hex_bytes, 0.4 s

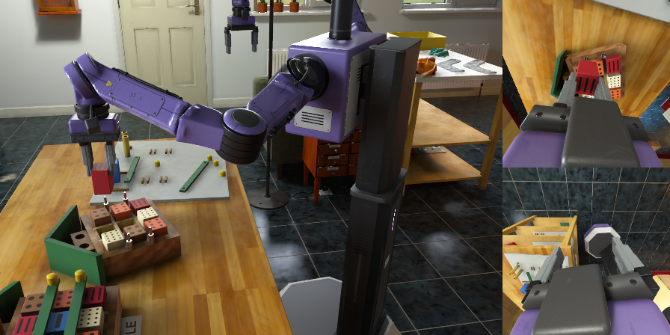R -36 318 1753, 0 100 0, 94 0 35, 94. L -333 428 912, -1 100 0, 99 1 12, 37. Base. Camera 596, 0 42 91, 100 0 0

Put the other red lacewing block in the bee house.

80080080080080080000056F82C83C7FC80048FA92800800800
